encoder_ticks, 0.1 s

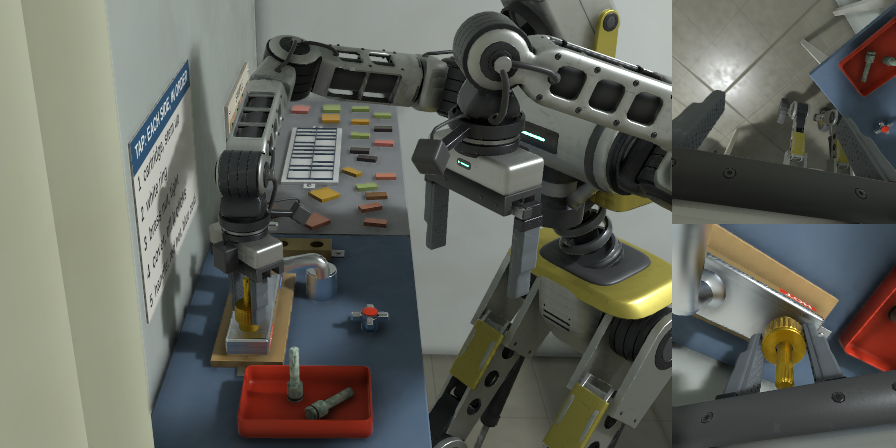R joints 103 21 -113 76 -73 76 43, 523 -110 72, 0 0 -100, -13 99 0, 38. L joints 127 43 -104 73 113 -109 30, 477 292 317, 0 0 -100, 0 -100 0, 110. Torso joints 335. Base. Camera 1023 858 728, -50 -75 -43, -83 56 0
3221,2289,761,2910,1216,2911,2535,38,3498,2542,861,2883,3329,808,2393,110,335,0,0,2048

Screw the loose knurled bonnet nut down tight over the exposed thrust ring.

3232,2281,741,2906,1229,2902,2837,0,3497,2542,861,2882,3329,808,2392,110,335,0,0,2048
